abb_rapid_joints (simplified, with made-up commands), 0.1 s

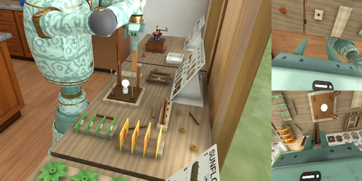R joints 106 33 -86 110 141 -118 123, 413 -112 1133, 0 0 -100, 8 100 0, 21. L joints 97 94 -93 133 123 -108 -121, 304 401 1041, 2 1 -100, -24 -97 -1, 64. Torso joints 374. Base. Camera 502 -1088 1468, -7 86 -51, 99 10 3
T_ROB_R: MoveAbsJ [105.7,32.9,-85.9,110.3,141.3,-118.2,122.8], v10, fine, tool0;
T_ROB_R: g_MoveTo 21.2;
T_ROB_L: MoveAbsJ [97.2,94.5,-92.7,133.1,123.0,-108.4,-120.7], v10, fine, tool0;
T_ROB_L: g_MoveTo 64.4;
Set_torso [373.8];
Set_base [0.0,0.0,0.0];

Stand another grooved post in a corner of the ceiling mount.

T_ROB_R: MoveAbsJ [105.6,32.7,-87.2,111.5,139.9,-115.6,127.5], v80, fine, tool0;
T_ROB_R: g_MoveTo 0.0;
Set_base [0.0,-0.1,0.0];
